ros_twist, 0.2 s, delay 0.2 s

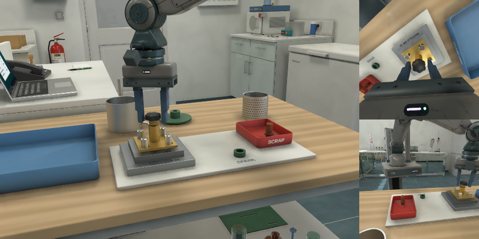R 657 183 111, 0 0 -100, 69 73 0, 44. Base. Camera 24 495 333, 81 -49 -31, -53 -85 -3

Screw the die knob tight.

twist: {linear: {x: 0.000, y: 0.000, z: 0.000}, angular: {x: 0.00, y: 0.00, z: 0.01}}
gripper: {position: 0.004}
cmd_vel: {linear: {x: 0.000, y: 0.000}, angular: {z: 0.00}}
